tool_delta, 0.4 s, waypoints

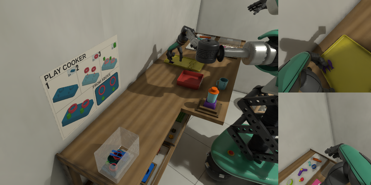R 799 344 1439, -75 64 14, 10 -10 99, 96, tips 15 -12 123, 21 106 124, 4 106 125, -13 107 122, -28 104 102. L 249 605 1202, 15 98 -12, 76 -19 -62, 60, tips 15 -9 124, 23 -84 125, 6 -84 125, -10 -40 66, -21 -39 60. Base. Camera 650, 0 60 80, 100 0 0

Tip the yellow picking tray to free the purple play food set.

R500500500t500500500 L501501502500500499499t500500500i500500500m500500499r500500500l500500499 B500500500
